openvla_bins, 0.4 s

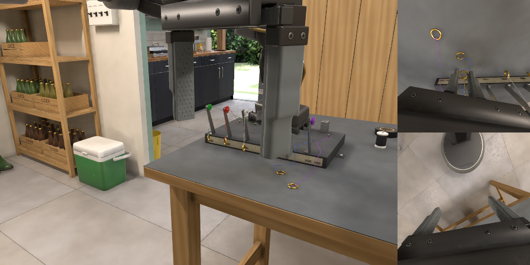R 19 -10 255, 2 95 30, -56 -24 79, 110. L 197 42 715, 17 85 50, -65 -29 70, 21. Base. Camera 1159, -2 -95 -30

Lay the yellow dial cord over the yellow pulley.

128 128 128 128 128 128 255 129 128 129 129 130 127 35 128 128 128
